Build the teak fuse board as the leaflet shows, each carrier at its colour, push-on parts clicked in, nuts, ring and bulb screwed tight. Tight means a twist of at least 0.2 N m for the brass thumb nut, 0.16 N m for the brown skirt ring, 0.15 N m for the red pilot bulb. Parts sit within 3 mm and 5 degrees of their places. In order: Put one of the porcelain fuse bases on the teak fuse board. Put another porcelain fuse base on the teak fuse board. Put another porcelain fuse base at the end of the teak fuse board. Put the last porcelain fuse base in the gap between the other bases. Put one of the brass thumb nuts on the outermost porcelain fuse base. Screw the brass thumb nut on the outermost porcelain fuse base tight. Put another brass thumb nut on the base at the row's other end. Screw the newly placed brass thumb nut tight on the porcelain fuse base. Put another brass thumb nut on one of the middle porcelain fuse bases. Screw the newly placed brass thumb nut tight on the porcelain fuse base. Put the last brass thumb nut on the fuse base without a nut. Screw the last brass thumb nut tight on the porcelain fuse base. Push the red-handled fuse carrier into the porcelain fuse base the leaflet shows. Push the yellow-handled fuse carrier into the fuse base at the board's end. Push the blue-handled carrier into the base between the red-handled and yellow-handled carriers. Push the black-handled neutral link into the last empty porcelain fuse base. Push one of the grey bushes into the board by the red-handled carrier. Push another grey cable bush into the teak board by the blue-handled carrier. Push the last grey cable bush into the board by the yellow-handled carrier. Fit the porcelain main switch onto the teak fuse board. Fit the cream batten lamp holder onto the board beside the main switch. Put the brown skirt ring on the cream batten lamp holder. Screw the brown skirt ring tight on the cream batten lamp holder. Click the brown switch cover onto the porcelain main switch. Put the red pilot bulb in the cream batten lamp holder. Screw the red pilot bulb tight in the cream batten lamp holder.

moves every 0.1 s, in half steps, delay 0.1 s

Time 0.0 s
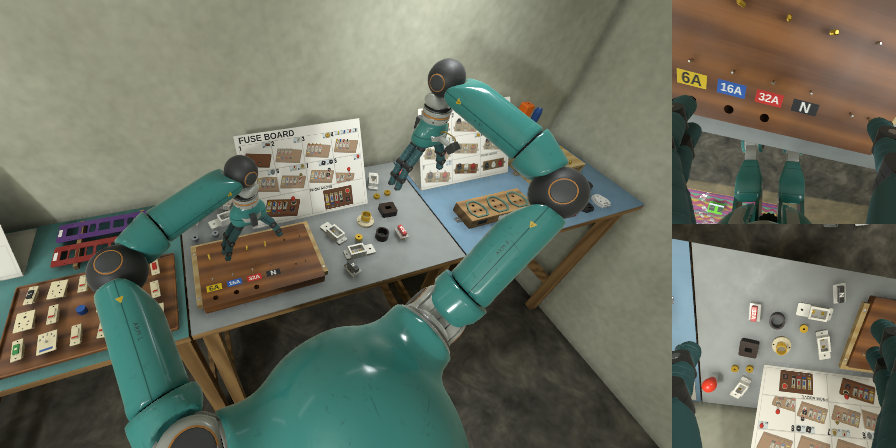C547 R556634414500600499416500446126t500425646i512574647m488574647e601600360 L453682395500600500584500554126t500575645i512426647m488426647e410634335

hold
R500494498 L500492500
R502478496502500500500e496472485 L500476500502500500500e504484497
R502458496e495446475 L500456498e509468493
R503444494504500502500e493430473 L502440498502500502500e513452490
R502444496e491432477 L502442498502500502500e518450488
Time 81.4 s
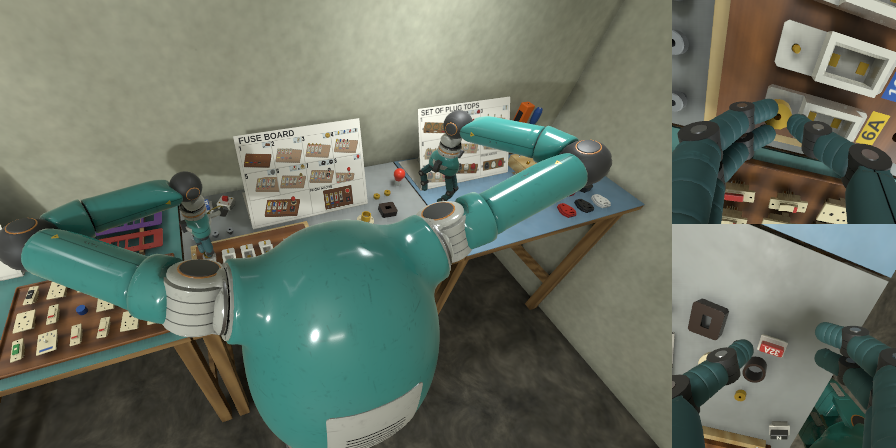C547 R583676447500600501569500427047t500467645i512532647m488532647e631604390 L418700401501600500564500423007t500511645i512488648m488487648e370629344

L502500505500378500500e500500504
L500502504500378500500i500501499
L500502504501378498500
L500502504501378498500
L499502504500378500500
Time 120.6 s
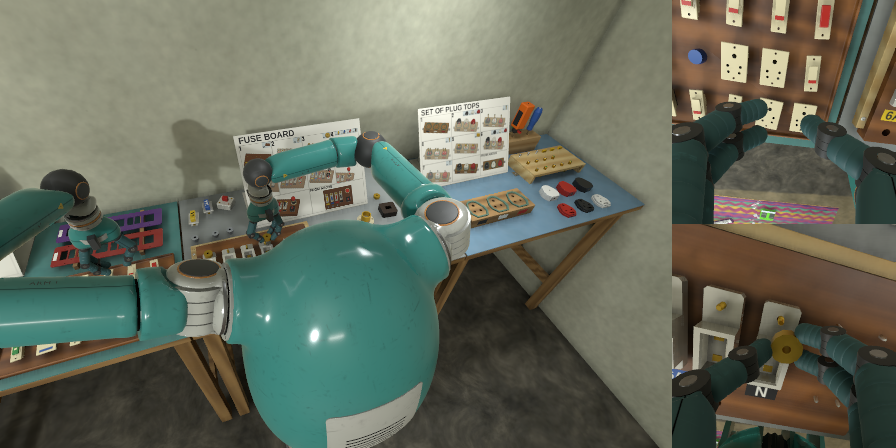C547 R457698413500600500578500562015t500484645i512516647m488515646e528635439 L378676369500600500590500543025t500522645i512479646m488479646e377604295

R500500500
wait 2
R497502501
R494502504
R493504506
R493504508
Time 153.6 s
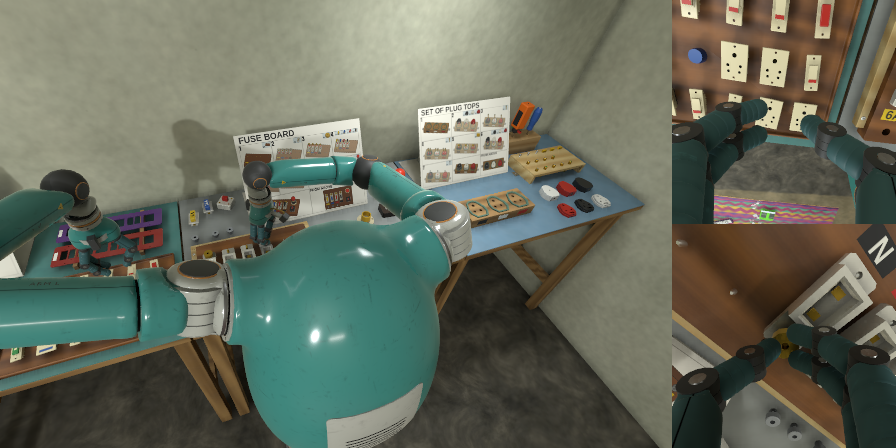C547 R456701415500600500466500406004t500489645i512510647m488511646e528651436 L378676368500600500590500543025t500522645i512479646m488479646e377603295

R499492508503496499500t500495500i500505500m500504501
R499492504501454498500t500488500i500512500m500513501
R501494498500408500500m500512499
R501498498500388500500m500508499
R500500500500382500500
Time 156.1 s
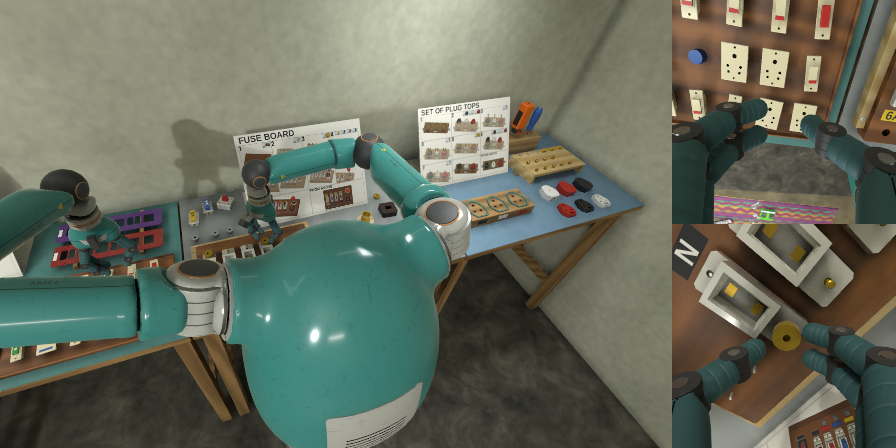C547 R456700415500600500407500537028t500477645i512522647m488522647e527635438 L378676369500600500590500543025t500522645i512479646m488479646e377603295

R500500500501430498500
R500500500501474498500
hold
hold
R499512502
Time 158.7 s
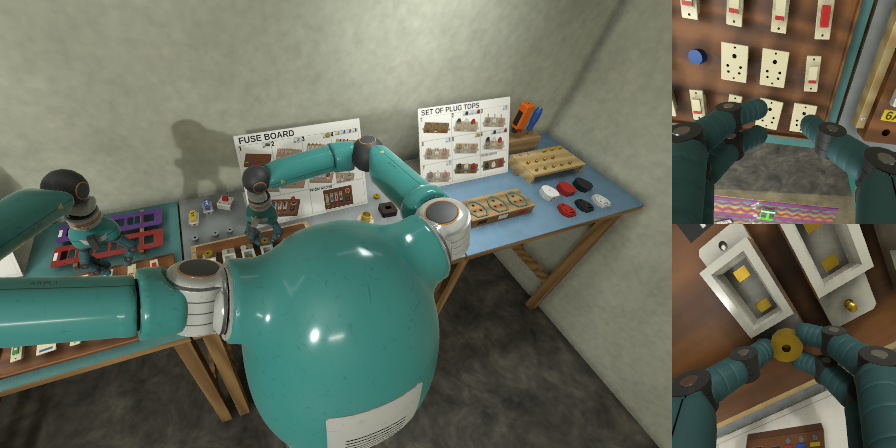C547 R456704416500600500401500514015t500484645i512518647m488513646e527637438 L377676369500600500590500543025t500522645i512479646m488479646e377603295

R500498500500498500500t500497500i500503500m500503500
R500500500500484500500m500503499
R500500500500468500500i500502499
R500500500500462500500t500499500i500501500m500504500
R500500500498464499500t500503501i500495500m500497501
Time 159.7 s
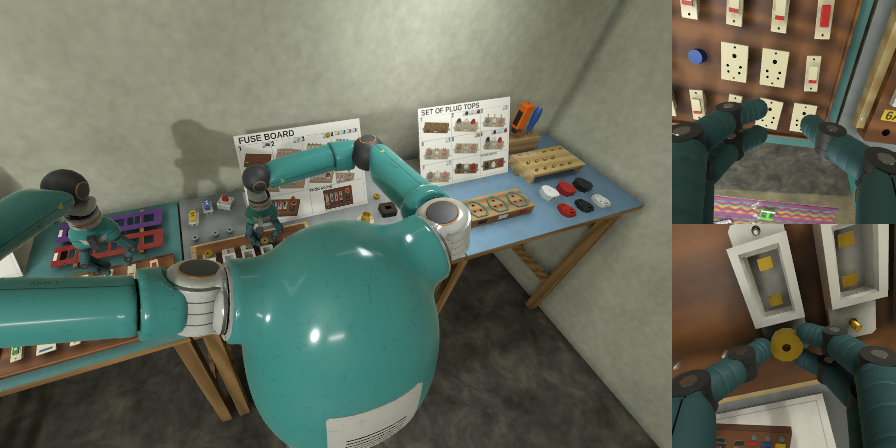C547 R456704416500600500401500485017t500482645i512518647m488515647e527637438 L378676369500600500590500543025t500522645i512479646m488479646e377603295

R500502500500504500500t500534481i500473487m500475487
R500500500502516501500t500532481
R500500500502530501500
R500500500500538500500e500510500
R498500499500538500500
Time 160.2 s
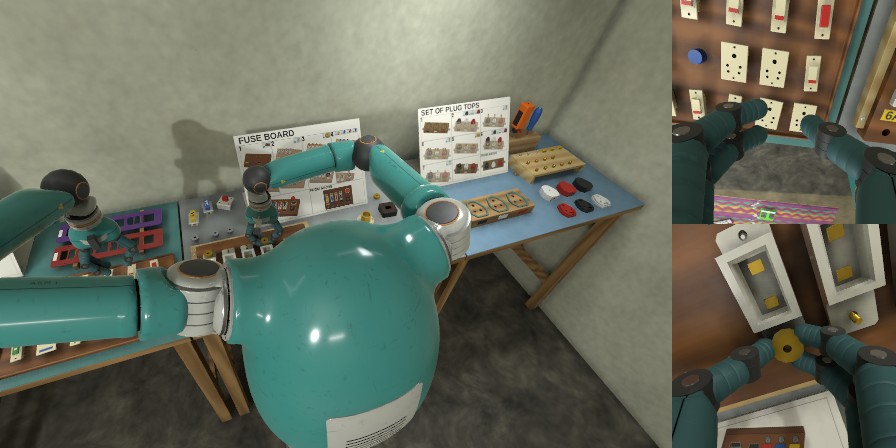C547 R456704415500600500400500500011t500485644i512516646m488513646e527637438 L378676369500600500590500543025t500522645i512479646m488479646e377603295

R497500501500526500500
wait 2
R497498501t500524488i500480492m500482492
Rt500509497i500493498m500493498
Rt500499500i500501500m500501500
R499498502500498500500t500498500i500502500m500502500
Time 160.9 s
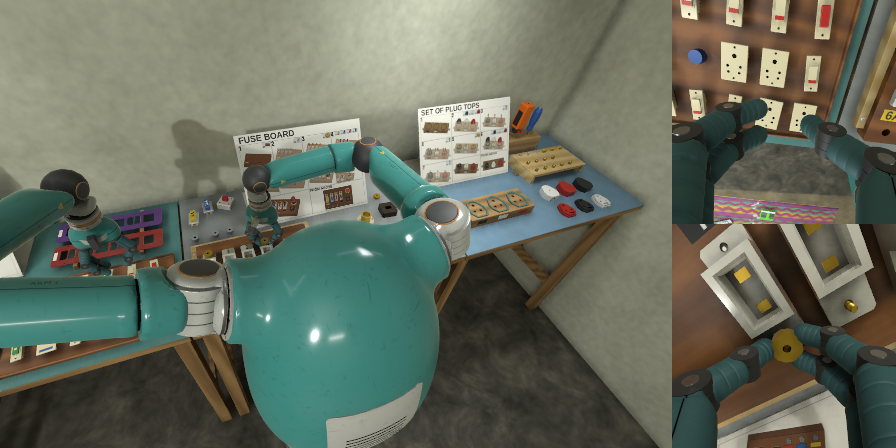C547 R456704415500600500401500514013t500484645i512516646m488513646e527638438 L378676369500600500590500543025t500522645i512479646m488479646e377603295

R499498502500484500500t500498500i500503500m500503500
R499500502500468500500t500498500i500503500m500503500
R500500500500462500500t500498499i500503500
R500500500500462500500t500499500i500496500m500496500
R500500500500476500500
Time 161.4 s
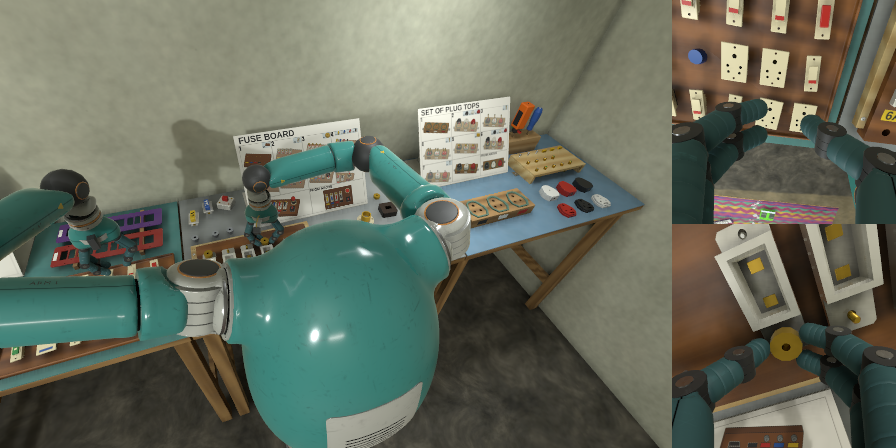C547 R456704416500600500401500489021t500480645i512520647m488517646e527638438 L378676369500600500590500543025t500522645i512479646m488479646e377603295

R500502500t500499501
Rt500501500i500499500m500499500
Rt500511496i500492497m500492497
Rt500523490i500483493m500484493
R502502501500502500500t500531482i500475487m500475487
R501500498500516500500t500529483i500474487
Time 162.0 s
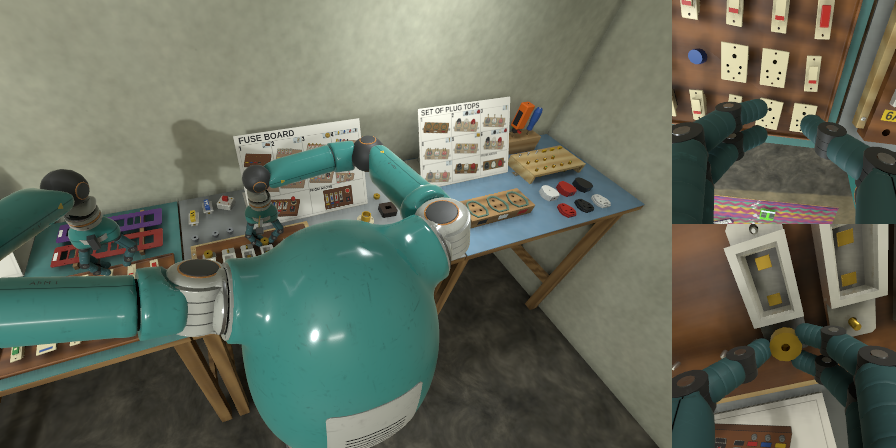C547 R456704416500600500401500485013t500484644i512516646m488511646e527638438 L378676369500600500590500543025t500522645i512479646m488479646e377604295

R501500498500532500500t500529483i500472487m500478489
R500498496500538500500t500529484m500480490
R499498497500538500500
R499500497500524500500i500473487
R500500500500510500500
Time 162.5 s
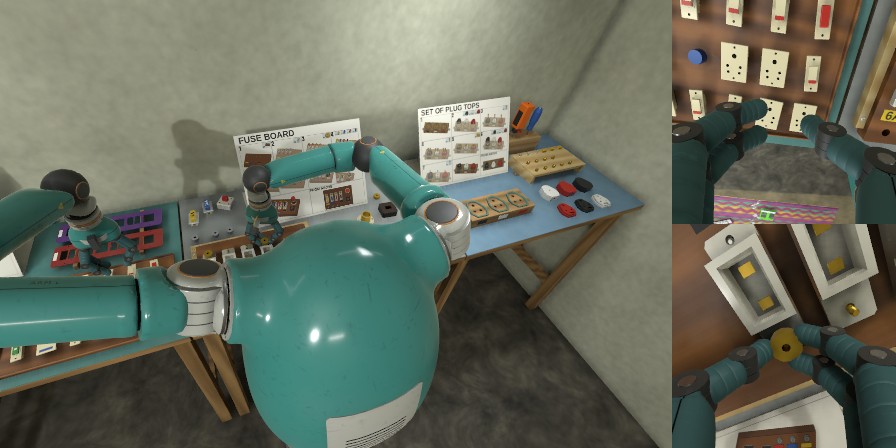C547 R456705416500600500401500513011t500484644i512515646m488511645e527638438 L378676369500600500590500543025t500522645i512479646m488479646e377604295

Ri500475488m500477489
hold
Rt500523489i500480492m500482492
R500498500t500508497i500493498m500494498
Rt500499500i500501500m500501500
R500498500t500498500i500502500m500502500
R500498500500498500500t500497500i500503500m500503500
R500500500500486500500
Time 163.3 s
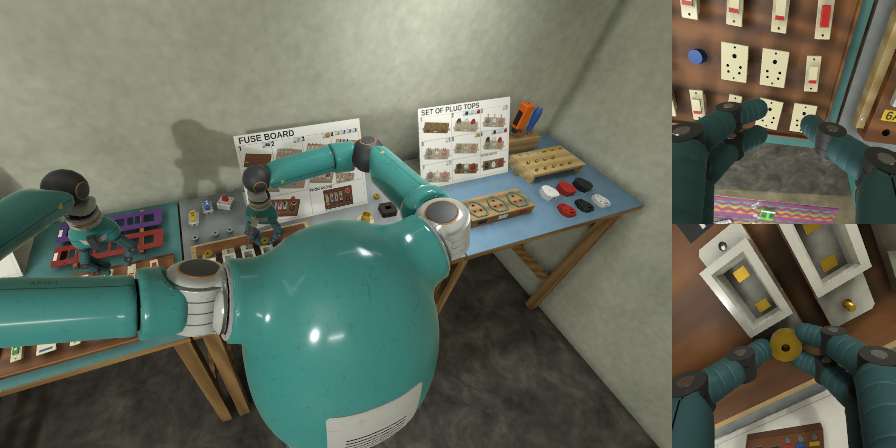C547 R456704416500600500401500514016t500482644i512517647m488513646e527638438 L377676369500600500590500543025t500522645i512479646m488479646e377604295

R499500502500472500500i500501499
R499500502501464498500t500501499m500501499
R500500500501466498500t500502501i500496500m500497500
R500502500500480500500i500497501m500497501
Rt500499501i500497501
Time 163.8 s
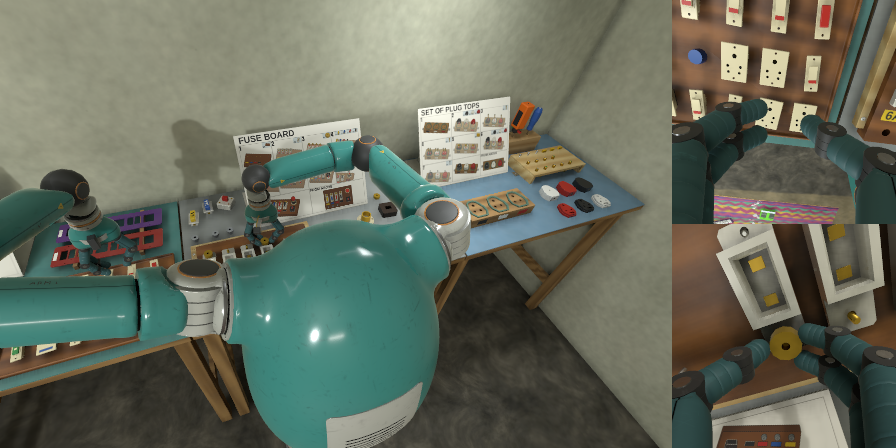C547 R456704416500600501401501489018t500481645i512518646m488515646e527637438 L377676369500600500590500543025t500522645i512479646m488479646e377603295

R502502501500498500500t500497500i500502500m500496500
Rm500494500
hold
R501500498500504500500m500494500
R501500498500518500500m500493499
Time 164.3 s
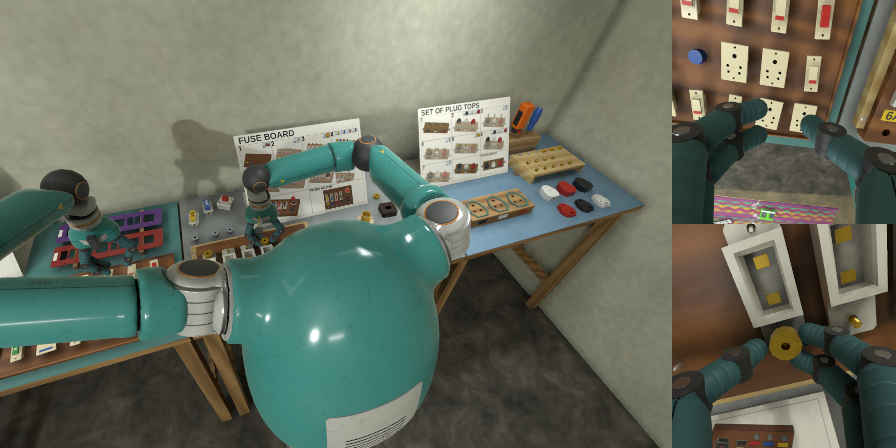C547 R456704416500600501401500487020t500478645i512519647m488512648e527637438 L377676369500600500590500543025t500522645i512479646m488479646e377604295

R501500498500530500500t500506498i500494498m500492496
R503502499498538499500t500520492i500484494m500483491
R503500497498538499500t500530485i500476489m500475485
R503500497500524500500t500529484i500476489m500473485
Rm500473485
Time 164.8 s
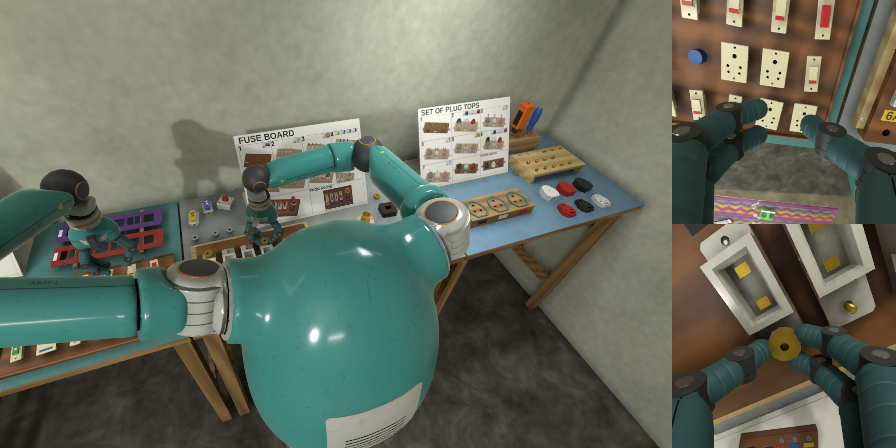C547 R456705416500600500401500513012t500483644i512516645m488509647e527638438 L377676369500600500590500543025t500522645i512479646m488479646e377604295

R501498498t500527485
R501498498500502500500
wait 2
Rt500521490i500482493m500479489
R501496498t500507497i500494498m500492497
Rt500499500i500501500m500501500
R501498498500498500500t500498500i500502500m500502500
R500498500500484500500t500497500i500503500m500502500
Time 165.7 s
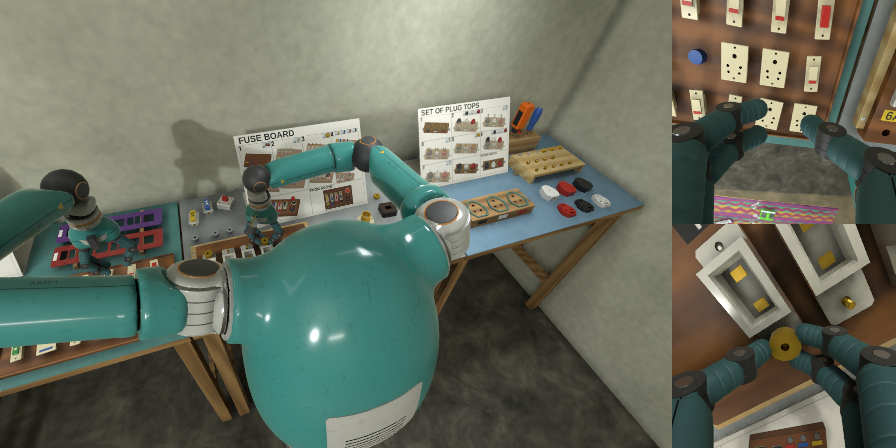C547 R456704416500600500401500517015t500482644i512517646m488512647e527638438 L377676369500600500590500543025t500522645i512479646m488479646e377603295

R500498500500470500500
R500498500500462500500m500501499
R500500500500462500500t500501502i500497501m500498499
R500502500499476497500
Ri500496501m500499500
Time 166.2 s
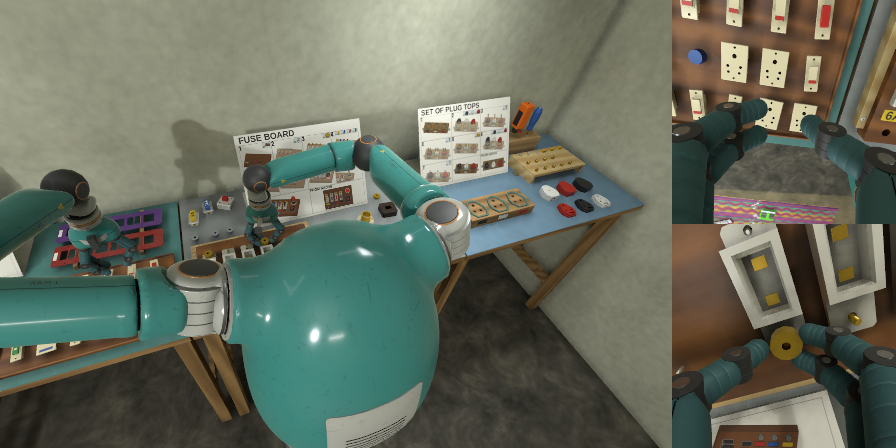C547 R456704416500600500401500488018t500480645i512519647m488513647e527637438 L378676369500600500590500543025t500522645i512479646m488479646e377603295

R501502498500500500500t500504500i500501500
Rt500505500
Rt500501499i500497499m500499499
R500500500500502500500t500512495i500486496m500489496
R500500500500516500500t500524487i500478491m500479490
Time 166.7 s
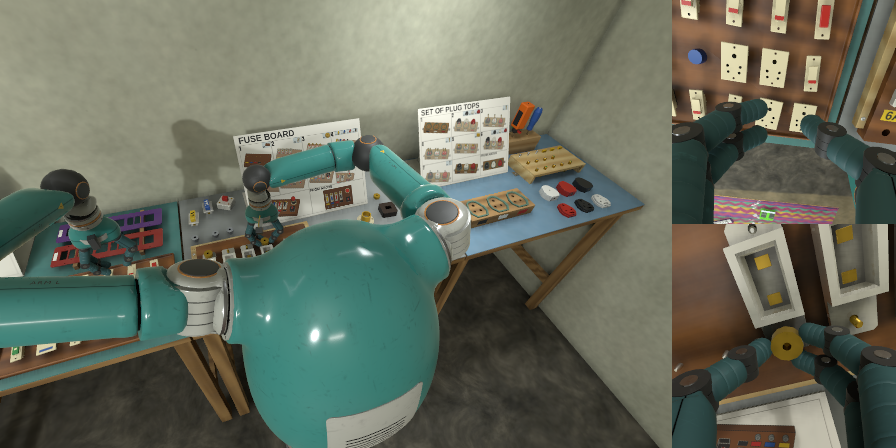C547 R456704416500600500401500488016t500482645i512519647m488513647e527637438 L378676369500600500590500543025t500522645i512479646m488479646e377604295

R501500498500532500500t500532481i500473487m500474486
R501500498500540500500t500528484i500476489m500479489
R501498498500538500500t500531482i500474488m500478489
R499498497500524500500
Rt500530483
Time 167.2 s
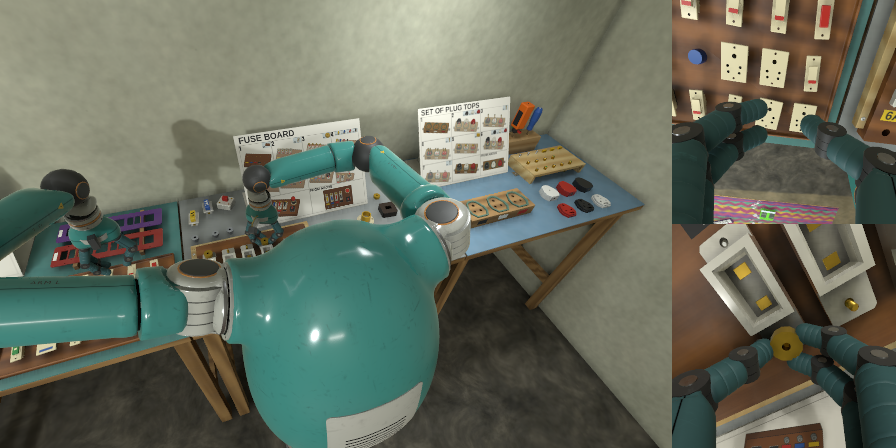C547 R456705416500600500401500515011t500484644i512516646m488510646e527638438 L378676369500600500590500543025t500522645i512479646m488479646e377604295

Rm500477488
hold
Rt500524488i500480492m500482492
Rt500508497i500493498m500494498
R500498500t500499500i500501500m500501500
Rt500498500i500502500m500502500
R500498500500498500500t500497500i500503500m500503500
R500498500500484500500i500503500m500503500
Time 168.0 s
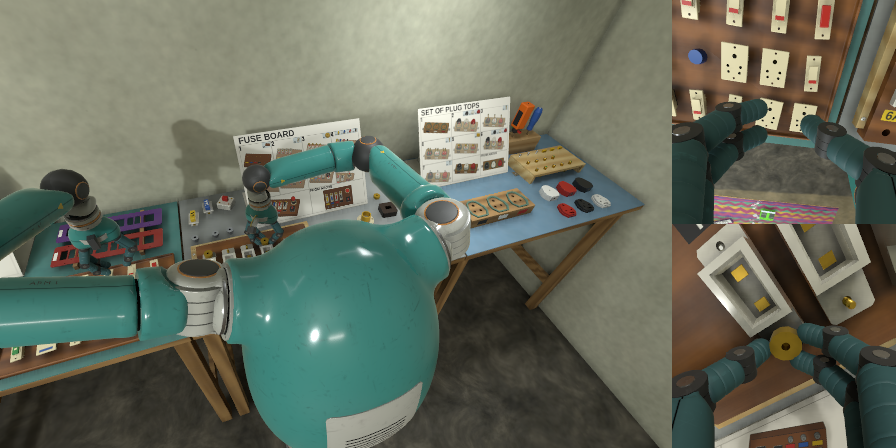C547 R456704416500600500401500516017t500481645i512518647m488512646e527638438 L377676369500600500590500543025t500522645i512479646m488479646e377603295

R500500500500470500500t500498500
R500500500500462500500t500499499m500502499
R500500500500462500500t500503501i500495500m500501500
R500502500500476500500t500503501
Ri500495500m500501501
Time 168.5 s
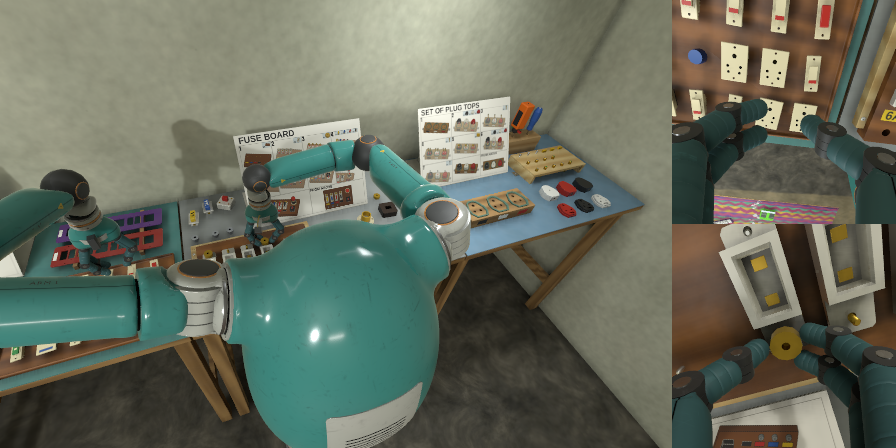C547 R456704416500600500401500489019t500481645i512519647m488515646e527637438 L378676369500600500590500543025t500522645i512479646m488479646e377603295

Rt500501500i500499499
Rt500512495i500490496m500491497
Rt500524488i500480492m500481492
R500500500500504500500t500532481i500473487m500475487
R500500500500516500500t500527485i500475489m500482491
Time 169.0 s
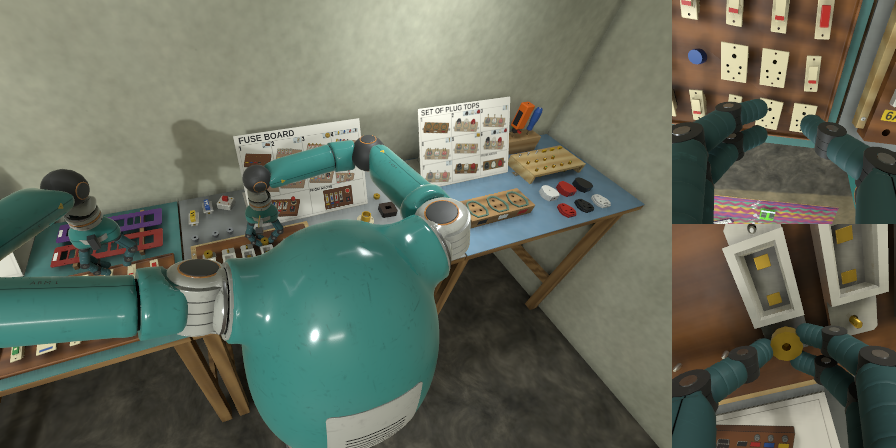C547 R456704416500600500401500488012t500485644i512517646m488511645e527637438 L378676369500600500590500543025t500522645i512479646m488479646e377604295

R501500498500532500500t500529483i500472487m500483492
R499498497500540500500m500485493
R499498497500538500500
R499498497500524500500
hold
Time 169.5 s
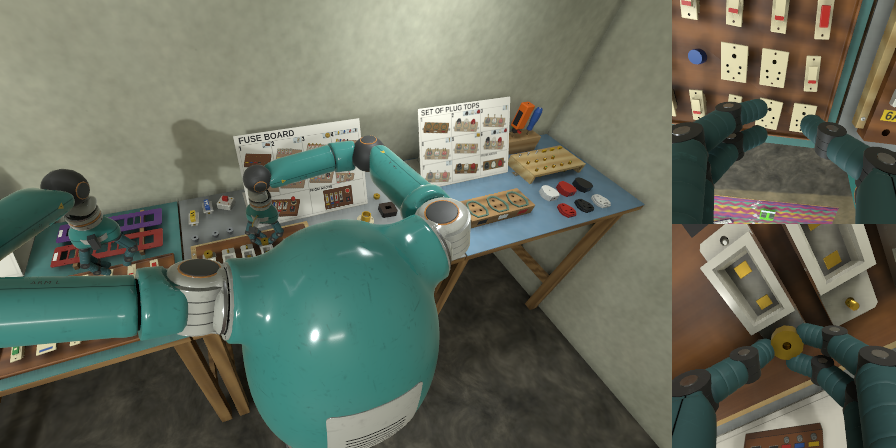C547 R456705416500600500401500515010t500485644i512517646m488509644e527638438 L378676369500600500590500543025t500522645i512479646m488479646e377604295

hold
Rt500522488i500478490m500489495
Rt500508497i500492498m500496499
R499496497t500499500i500501500m500501500
R499494497t500498500i500502500m500502500
R499480497t500498500i500503500m500503500
R503464499500506500500t500501499i500499499m500499499
R522456510500526500500t500497500i500504500m500504500
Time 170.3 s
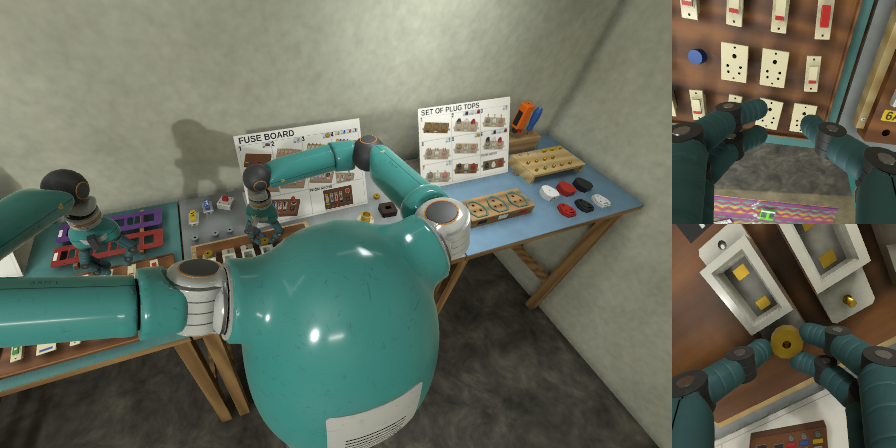C547 R456703416500600500401500517017t500482645i512520647m488512645e527637438 L377676369500600500590500543025t500522645i512479646m488479646e377604295

R545458523500550500500t500491501i500508500m500513501e549486518
R570468537500574500500t500490501m500514502
R588482546500590500500t500492501m500511502
R594496546499596502500m500506501
R594500546499596502500i500501500
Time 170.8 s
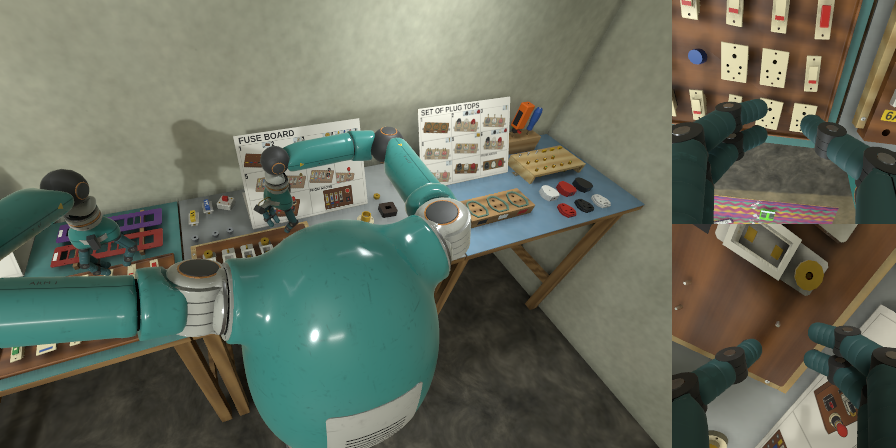C547 R470694423500600500422500563035t500473645i512527647m488524646e542633443 L378676369500600500590500543025t500522645i512479646m488479646e377603295

R590504544500594500500t500499500m500502500
R583506540500586500500
R568510534500570500500
R550512525498552499500
R530514516499532497500
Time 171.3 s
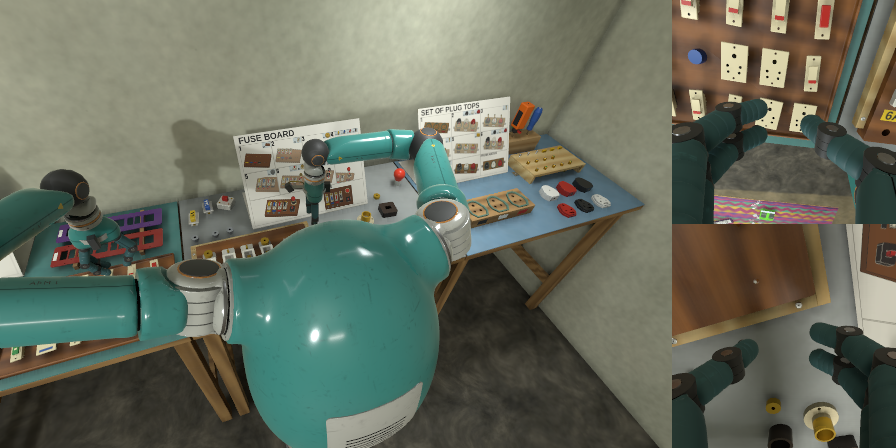C547 R494695435499600500497500600039t500471645i512528647m488528647e570634444 L378676369500600500590500543025t500522645i512479646m488479646e377603295

R516512508501518498500
R507508503
hold
hold
hold
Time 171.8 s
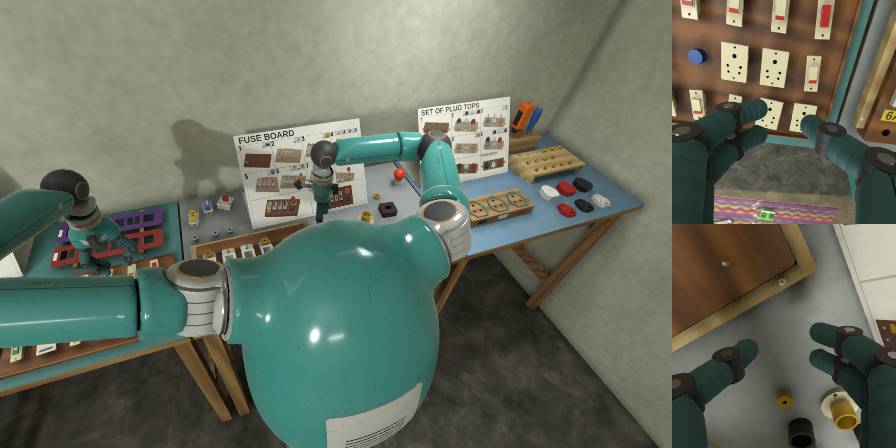C547 R497697436500600500508500600039t500471645i512528647m488528647e572634444 L378676369500600500590500543025t500522645i512479646m488479646e377603295

B498502500
B491508500
B482517500
B474524500
B469529500
B468529500
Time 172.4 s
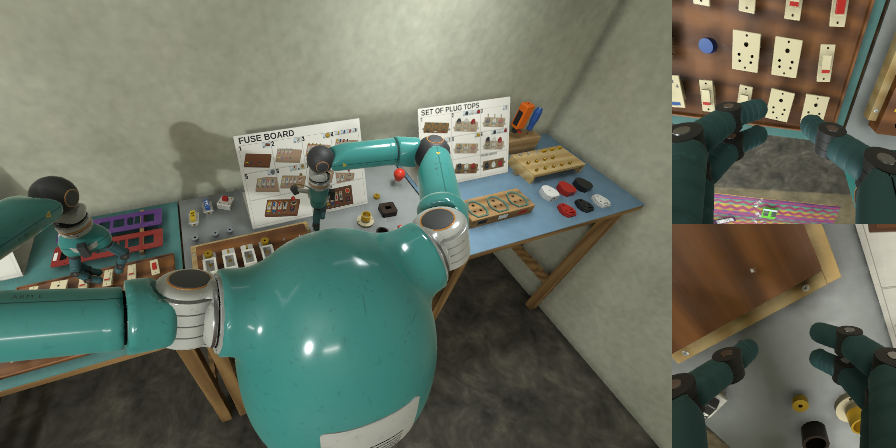C547 R494697428500600500508500600039t500471645i512528647m488528647e568634435 L374676361500600500590500543025t500522645i512479646m488479646e373604287

B471526499
B478520499
B488512500
hold
hold
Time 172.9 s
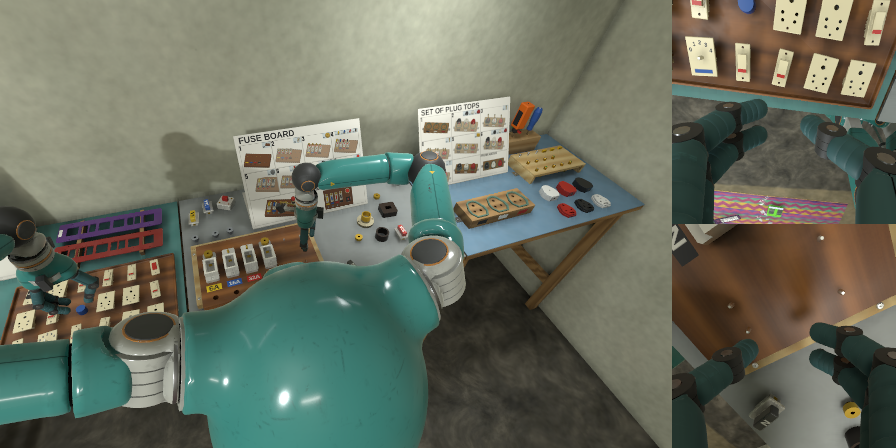C547 R486697410500600501508499600039t500471645i512528647m488528647e561634418 L367676343500600501590500543025t500522645i512479646m488479646e366603270

hold
hold
hold
hold
hold
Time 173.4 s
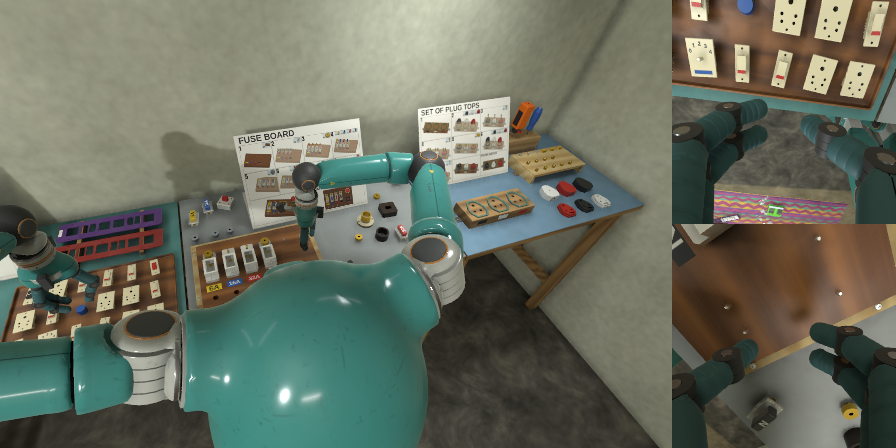C547 R487697411500600500508500600039t500471645i512528647m488528647e562634419 L367676344500600500590500543025t500522645i512479646m488479646e366603270

hold
hold
hold
R514500507500506500500
R532502516500512500500
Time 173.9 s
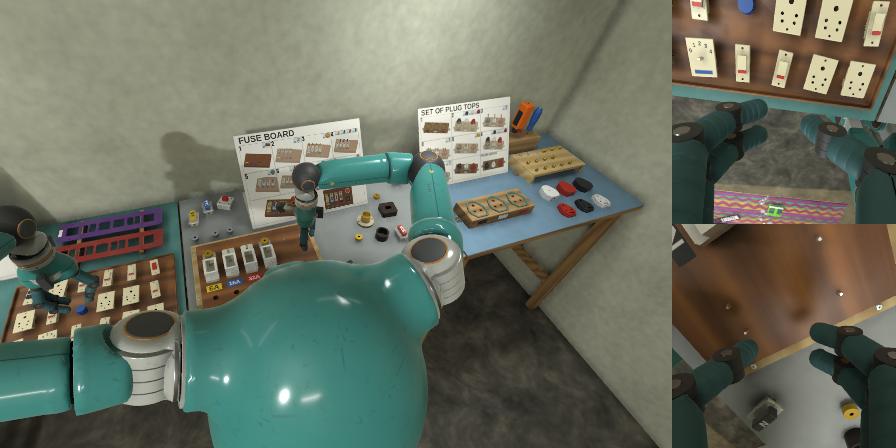C547 R487697411500600500508500600039t500471645i512528647m488528647e562634419 L367676344500600500590500543025t500522645i512479646m488479646e366603270

R556504527500518500500
R576504537500526500500
R592506545500532500500
R603508551500536500500
R603512549500536500500
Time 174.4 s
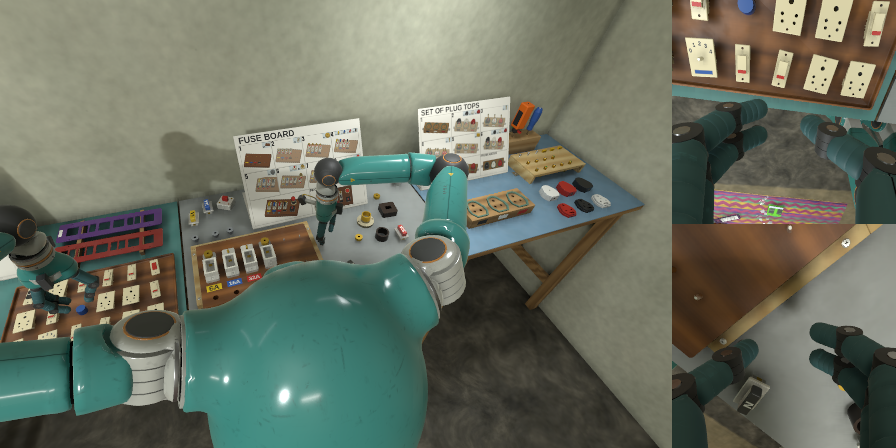C547 R506699421500600500531500595039t500471645i512528647m488528647e583632413 L367676344500600500590500543025t500522645i512479646m488479646e366603270

R596512546500534500500
R576512537500526500500
R558514528501520498500
R536516518501512498500
R520514510500506500500
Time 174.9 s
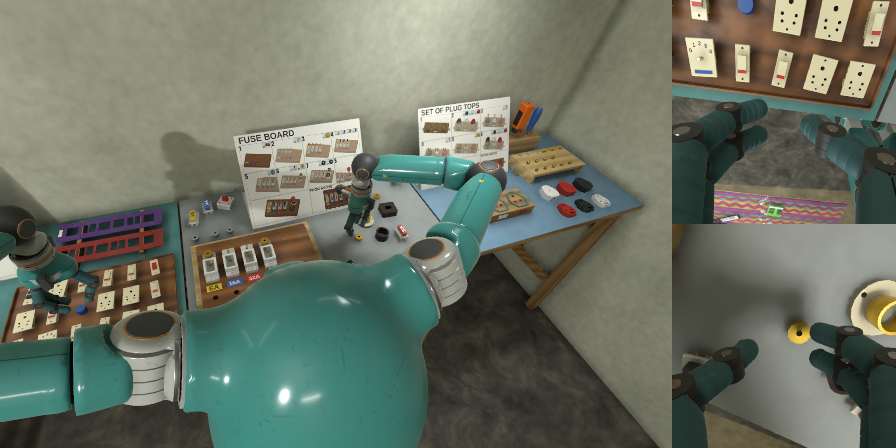C547 R525702431500600500553500585039t500471645i512528647m488528647e595630405 L367676344500600500590500543025t500522645i512479646m488479646e366603270

hold
R502502501
R500500500
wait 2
R500508500
R502516501
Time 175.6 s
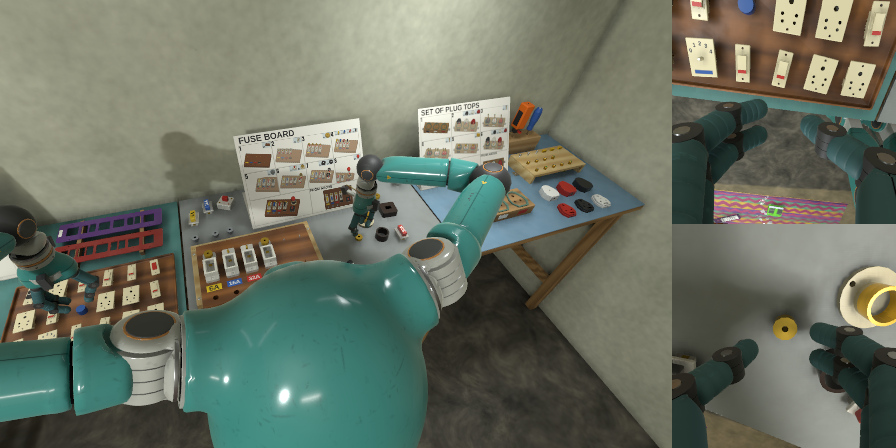C547 R528704432500600500555500584039t500471645i512528647m488528647e597631404 L367676344500600500590500543025t500522645i512479646m488479646e366603270

R502530501498502499500
R502536501
R502536501
R502530501
R500522500
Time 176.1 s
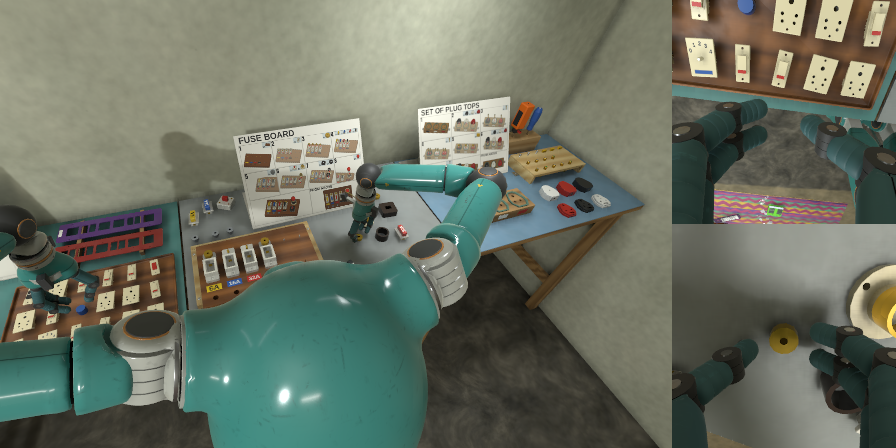C547 R528712432500600499556501583039t500471645i512528647m488528647e596634405 L367676344500600500590500543025t500522645i512479646m488479646e366603270

R500514500e497498503
Re497494501
hold
hold
hold
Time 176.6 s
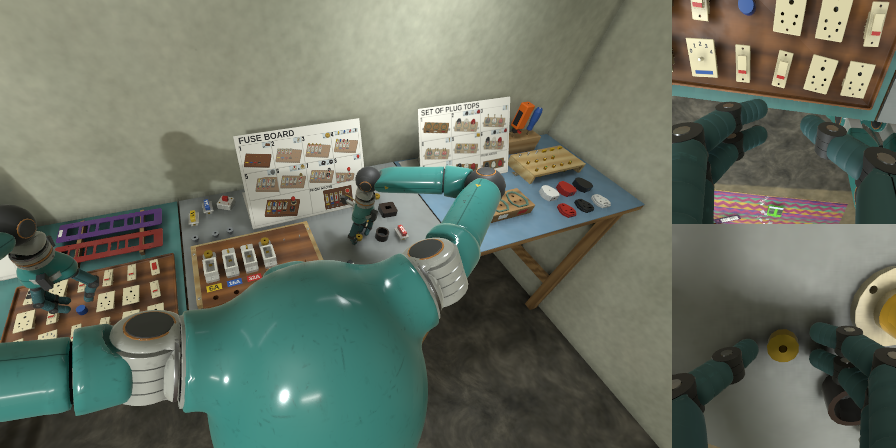C547 R528714432500600500556500583039t500471645i512528647m488528647e595635405 L367676344500600500590500543025t500522645i512479646m488479646e366603270

R500502500t500504500i500496500m500496500
R500502500t500505500i500495500m500495500
Ri500495500m500495500
Rt500505500i500495500m500495500
Rt500505500i500495500m500495500
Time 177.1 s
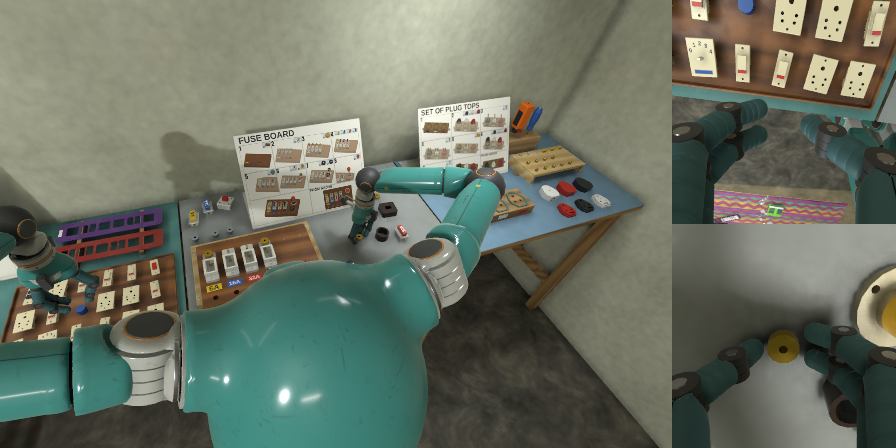C547 R529714432500600499556500583030t500476645i512523647m488523647e595635405 L367676344500600500590500543025t500522645i512479646m488479646e366603270

Rt500505500i500495500m500495500
Rt500505500i500495500m500495500
Rt500505500i500495500m500495500
Rt500505500i500495500m500495500
Rt500501500i500499500m500499500
Rt500505497i500496498m500496498
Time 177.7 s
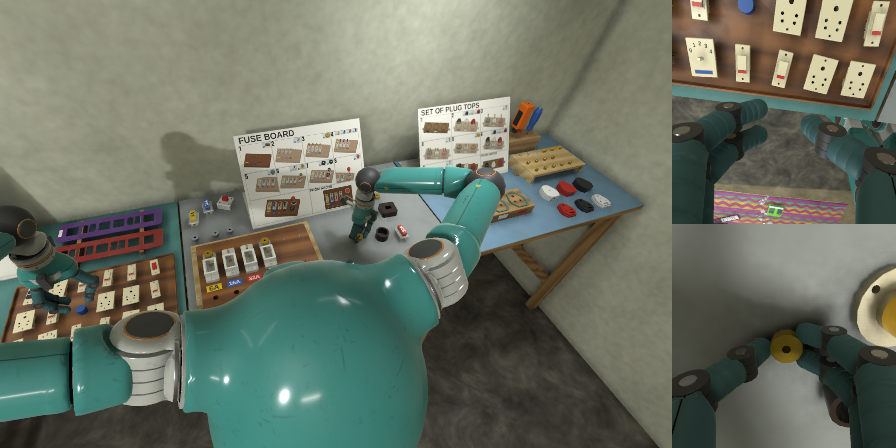C547 R528714432500600499556500583017t500482646i512517647m488517647e595635405 L367676344500600500590500543025t500522645i512479646m488479646e366603270

Rt500510496i500492497m500493497
Rt500514494i500490496m500490496
Rt500513495
Ri500489496
Rt500510497i500491497m500492498
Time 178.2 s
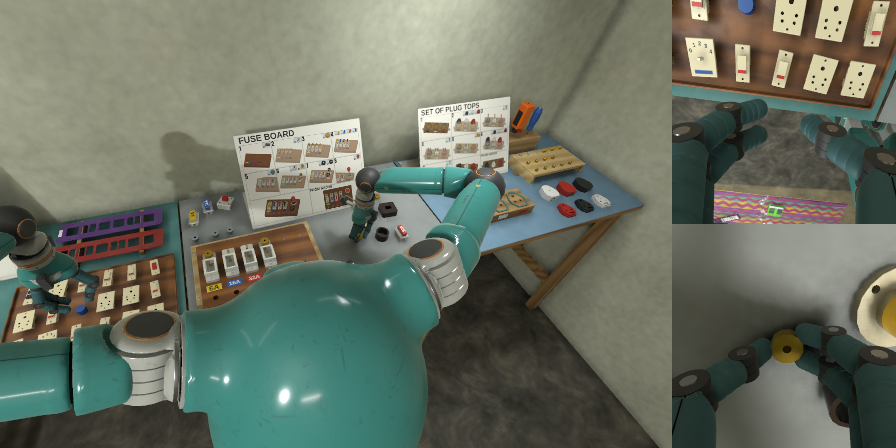C547 R529714432500600499556500583015t500483645i512517647m488516646e595635405 L367676344500600500590500543025t500522645i512479646m488479646e366603270

Rt500508497i500492497m500494498
R500498500
R498484499
R494466498
R479450494501502498500
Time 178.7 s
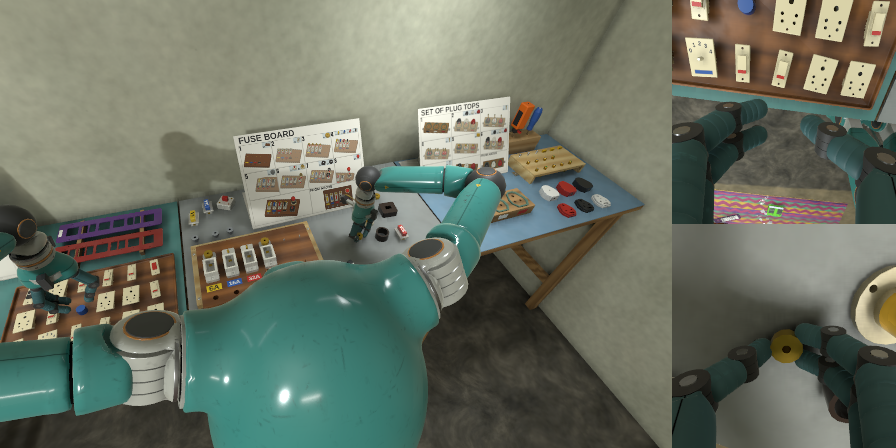C547 R528712432500600499556501583016t500483645i512516646m488516646e595634405 L367676344500600500590500543025t500522645i512479646m488479646e366603270

R456442488501506498500
R424448480500510500500
R400460476500512500500
R389474471500512500500
R385484470500512500500
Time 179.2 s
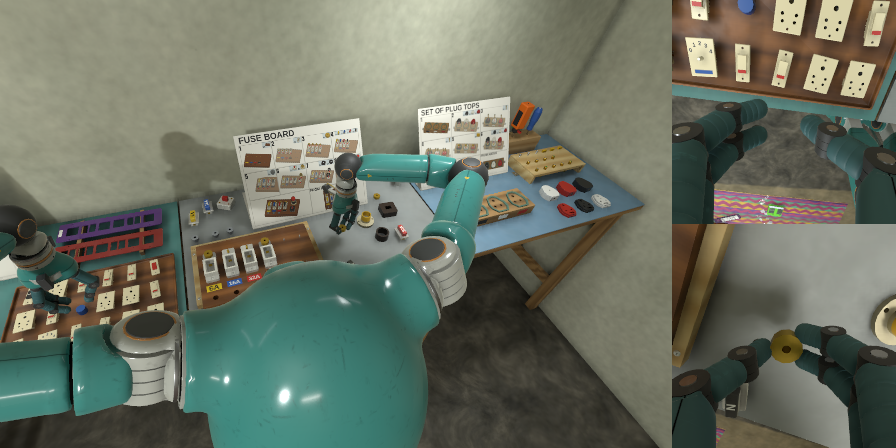C547 R510700427501600500562500579016t500483645i512516646m488516646e586632411 L367676344500600500590500543025t500522645i512479646m488479646e366603270

R387490471500512500500
R386492468500512500500
R386494468499512502500e392504520
R385494470499512502500
R387494471502512501500
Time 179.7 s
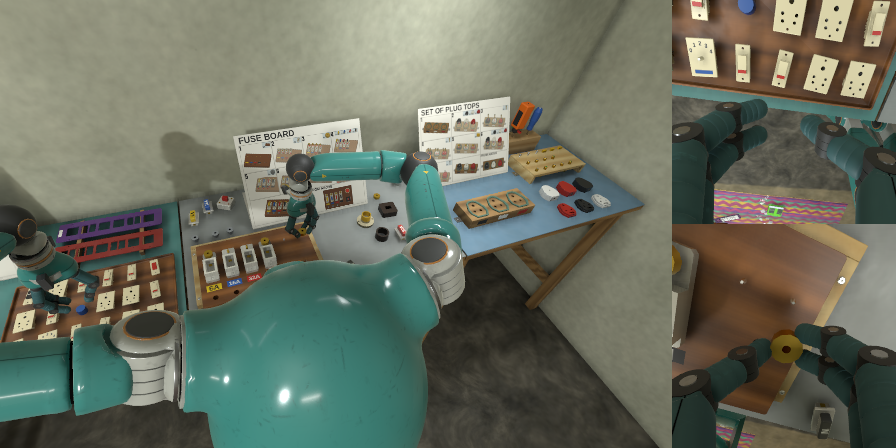C547 R477697418501600499571500570016t500483645i512516646m488516646e552636420 L367676344500600500590500543025t500522645i512479646m488479646e366604270

R387494471502512501500
R392498470501510503500
R401500474499510502500t500510497m500493498
R419504478500508500500t500510496
R438506483502506501500t500511496i500491497m500492497
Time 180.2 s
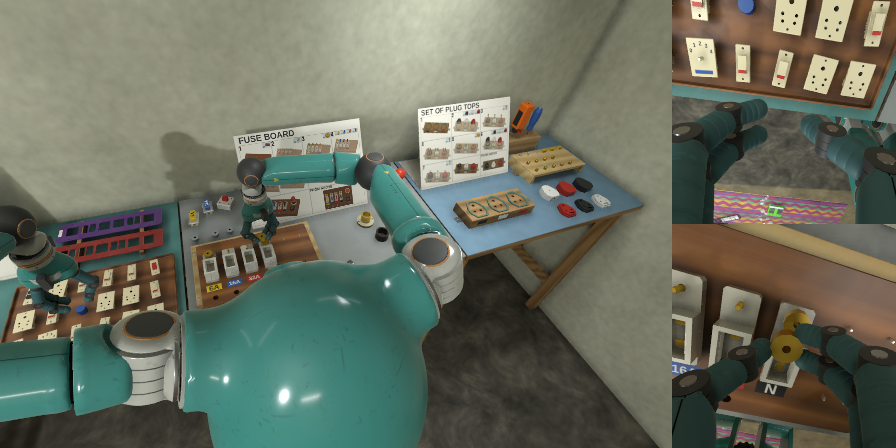C547 R452697411501600499577500563016t500483645i512516646m488516646e529636417 L367676344500600500590500543025t500522645i512479646m488479646e366603270

R461510490t500512495i500490497m500491497
R479508494501502503500
R492506499t500510496i500492497m500493497
Rt500508497m500494498
R500502500500500500500
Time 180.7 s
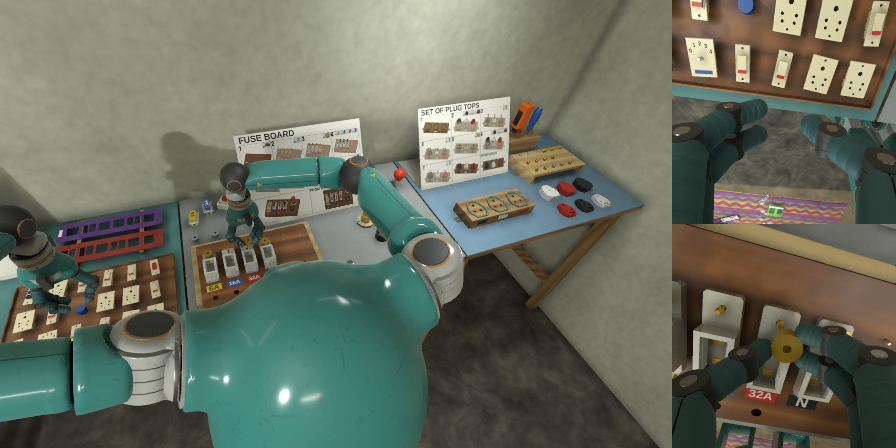C547 R444699409500600500579500562015t500483645i512517647m488515646e519637414 L367676344500600500590500543025t500522645i512479646m488479646e366603270

hold
Ri500493498
hold
hold
R496502500
